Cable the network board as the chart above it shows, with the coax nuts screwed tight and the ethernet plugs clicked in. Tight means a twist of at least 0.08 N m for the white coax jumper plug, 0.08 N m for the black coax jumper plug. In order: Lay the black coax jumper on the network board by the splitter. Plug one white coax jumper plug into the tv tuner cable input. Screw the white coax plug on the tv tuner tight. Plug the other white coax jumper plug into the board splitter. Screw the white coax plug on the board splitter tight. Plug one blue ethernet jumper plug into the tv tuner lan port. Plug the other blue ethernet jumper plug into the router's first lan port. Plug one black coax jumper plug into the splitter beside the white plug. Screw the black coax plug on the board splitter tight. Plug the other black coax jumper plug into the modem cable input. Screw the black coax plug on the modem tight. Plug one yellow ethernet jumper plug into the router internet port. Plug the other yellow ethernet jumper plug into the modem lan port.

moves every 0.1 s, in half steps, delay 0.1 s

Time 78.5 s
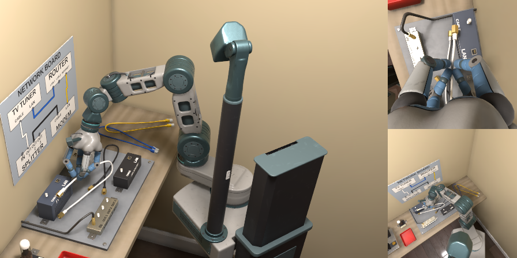C537 R428798570482592466467527590012t500482658i518500657m500513656r487500657e505713599

R524550486505486497500
R516552493504492498500
R510550498504496498500
R504544498
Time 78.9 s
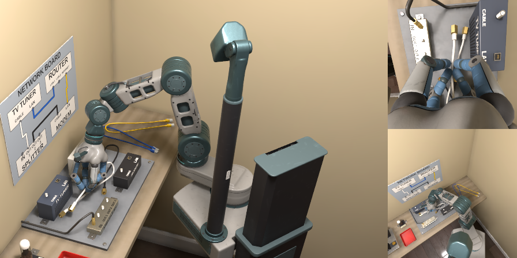C537 R433809567488594468457524587012t500482658i518500657m500513656r487500657e502713598

R503534500503500500500
R502522501
hold
R500502500
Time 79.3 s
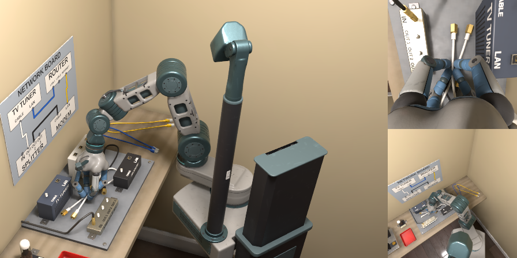C537 R434816567489595469456523587012t500482658i518500657m500513656r487500657e499714597

hold
hold
R500502500t500497500i503500500m500509501r490500501
R502504501m500511501r489500501
